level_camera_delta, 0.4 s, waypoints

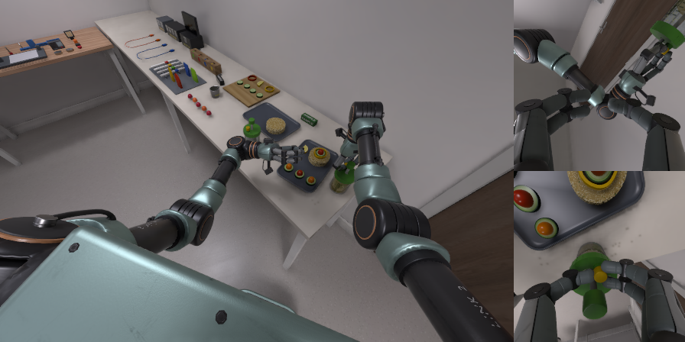R 328 576 452, 13 99 0, 87 -11 48, 7, tips 0 -14 130, 12 10 130, -12 11 130. L 145 462 415, 91 -25 -33, 42 48 77, 22, tips 0 20 130, 12 -19 131, -12 -19 130. Base. Head 20 53. Camera 684, 0 80 60, 100 0 0

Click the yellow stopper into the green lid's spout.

R500500500500500500493t500504498i500496498m500495498 L500500500500499499500t500500500i500500500m500500500 B500500500 E500500
